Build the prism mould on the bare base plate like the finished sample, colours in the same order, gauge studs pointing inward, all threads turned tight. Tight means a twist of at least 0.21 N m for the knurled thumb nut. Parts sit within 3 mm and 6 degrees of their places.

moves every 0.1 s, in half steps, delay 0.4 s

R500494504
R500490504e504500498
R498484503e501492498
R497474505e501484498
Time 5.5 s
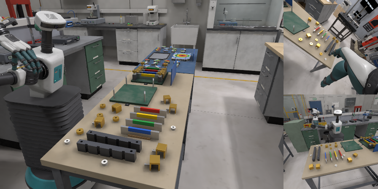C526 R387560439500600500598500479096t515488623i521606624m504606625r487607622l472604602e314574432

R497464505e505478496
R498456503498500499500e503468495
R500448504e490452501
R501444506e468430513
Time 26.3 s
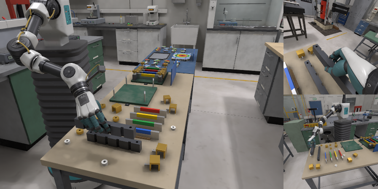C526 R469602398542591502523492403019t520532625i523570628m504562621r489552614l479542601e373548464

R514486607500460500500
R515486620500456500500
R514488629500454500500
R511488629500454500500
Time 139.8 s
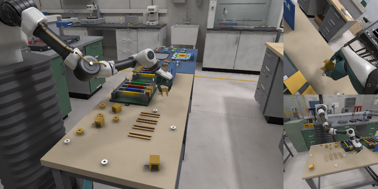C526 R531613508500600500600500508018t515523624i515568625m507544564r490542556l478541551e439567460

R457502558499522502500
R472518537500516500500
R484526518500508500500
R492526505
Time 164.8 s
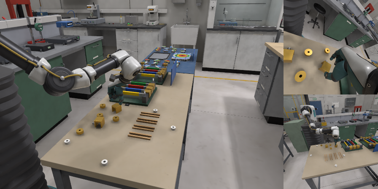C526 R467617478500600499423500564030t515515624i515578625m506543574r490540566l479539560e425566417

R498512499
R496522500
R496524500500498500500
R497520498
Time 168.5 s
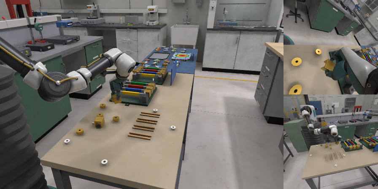C526 R467612483500600499451501587018t515524624i515568625m506544563r490542556l478541552e423568410

R494466536500564500500
R494472536500566500500
R495476539501568498500
R493484538498568499500
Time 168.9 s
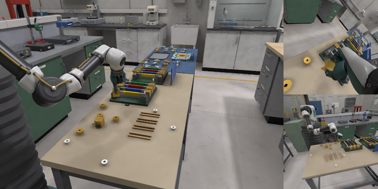C526 R466605490499600500493500600018t515524624i515568625m506545563r490543556l478542551e419572408

R493490538498568499500
R493496538498568499500
R494498541498570499500
R494496541498572499500
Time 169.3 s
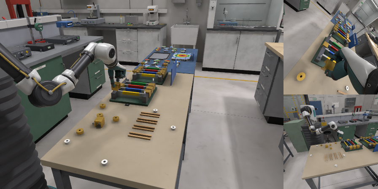C526 R465600498499600500538500593018t515524624i515568625m506545563r490543556l478542551e410578417

R494496541500572500500
R492496540500570500500
R493496538498570499500
R494496536498566499500
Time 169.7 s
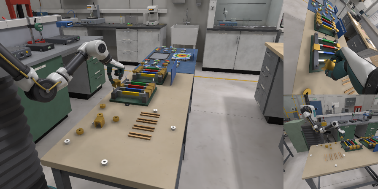C526 R464600506499600500577500564018t515524624i515568625m506545563r490543556l478542551e397580434

R495498535499564497500
R494506529499554497500
R494516522500542500500
R496524514500530500500
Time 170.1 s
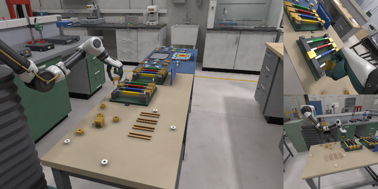C526 R464600514499600500598501519018t515524624i515568625m506545563r490543556l478542551e390575450

R497530508500516500500
R496528502500506500500
R496520500
R497510498
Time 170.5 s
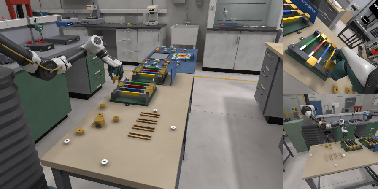C526 R463602521500600500598500481018t515524624i515568625m506545563r490543556l478542551e390566461

hold
hold
hold
hold
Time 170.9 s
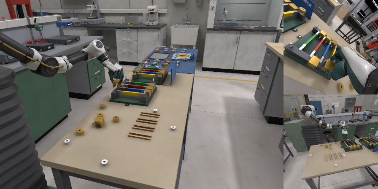C526 R463608522500600500596500473018t515524624i515568625m506545563r490543556l478542551e391564463

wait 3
R500498500
R501500503500502500500
R501504503
R499508502498502499500
R497506501
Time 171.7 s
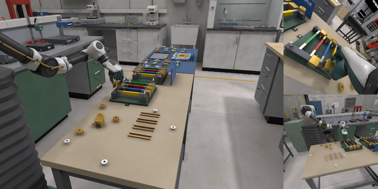C526 R463609522500600500596500474018t515524624i515568625m506545563r490543556l478542551e391564463

R497502501
R497500501
R498498499
hold
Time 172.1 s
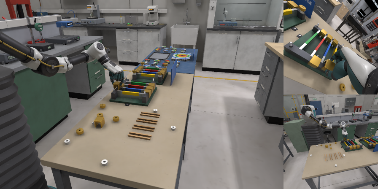C526 R464611522500600499596500473018t515524624i515568625m506545563r490543556l478542551e392563464

hold
R497502498
R497512498
R498522499
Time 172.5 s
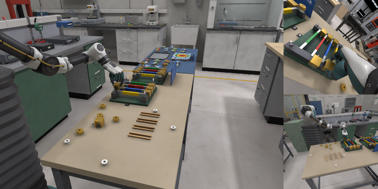C526 R464612522500600499596500472018t515524624i515568625m506545563r490543556l478542551e392563464

R497524501
R497518501t503515497
R498510499
R498502499500500500500
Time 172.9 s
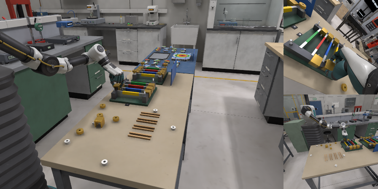C526 R463614522500600499596500472018t515524624i515568625m506545563r490543556l478542551e392563464

hold
hold
Rt500512498i501489498
R498498499500502500500t500504499i500496499
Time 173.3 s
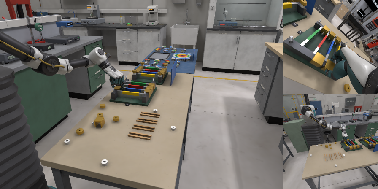C526 R464618522500600499596500472018t516523624i515568625m506545563r490543556l478542551e392563464

Rt500499500i500501500
Rt500497500i500503500
R497492498t500496500i500505500
R497482498t500495500i500507500m500499505r500498504l501498503
